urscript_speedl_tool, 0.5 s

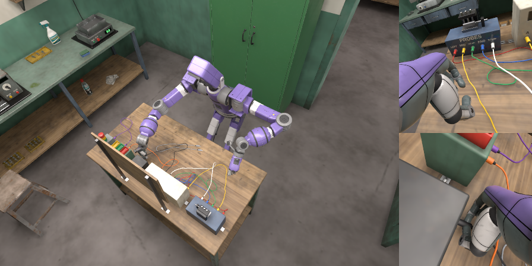R -530 1576 920, 25 90 -35, -70 42 58, 0, tips 16 36 105, 19 56 108, 7 45 63, -10 42 56. L 82 1484 750, -24 97 5, 21 0 98, 9, tips 17 -30 107, 18 -64 108, 6 -44 74, -10 -41 66. Base. Camera 2427, -6 81 58, 100 8 0

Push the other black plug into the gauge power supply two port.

speedl(in_tool([0.012, -0.002, 0.000, 0.00, 0.00, 0.00]), a=5) # right
rq_move(255) # right
set_thumb([0.000, 0.000, 0.000]) # right
set_index([0.000, 0.000, 0.000]) # right
set_middle([0.000, 0.000, 0.000]) # right
set_ring([0.000, 0.000, 0.000]) # right
speedl(in_tool([0.000, 0.000, 0.000, 0.00, 0.00, 0.00]), a=5) # left
rq_move(231) # left
set_thumb([0.000, 0.000, 0.000]) # left
set_index([0.000, 0.000, 0.000]) # left
set_middle([0.000, 0.000, 0.000]) # left
set_ring([0.000, 0.000, 0.000]) # left
set_base([0.000, 0.000, 0.000])
